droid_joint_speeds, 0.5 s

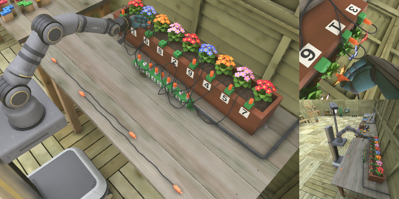R joints -5 45 0 78 3 -18 -81, 748 32 207, 78 -54 -32, 56 83 -2, 8, tips 13 28 104, 17 49 105, 3 49 105. Torso joints 565. Base. Camera 22 -801 1035, 40 45 -79, 75 -66 0

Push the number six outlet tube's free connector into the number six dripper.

[0.01, 0.00, 0.01, 0.01, -0.02, -0.02, 0.00, 1.00, 0.000, -0.006, 0.002, 0.000, 0.004, 0.002, 0.001, 0.002, -0.001, 0.000, 0.000, 0.000, 0.000]
